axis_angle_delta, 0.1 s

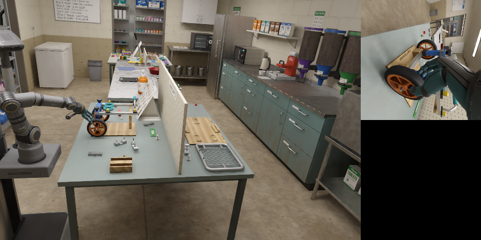R 387 173 126, 58 2 -82, -1 100 1, 38, tips 12 14 104, 18 64 105, 3 65 105. Base. Camera 649 -1465 831, 18 91 -38, 98 -17 8

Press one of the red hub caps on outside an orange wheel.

gripper: 3.9; thumb: 0.0 -0.1 0.0; index: 0.0 0.1 0.0; middle: 0.0 0.1 0.0
base: 0.0 0.0 0.0
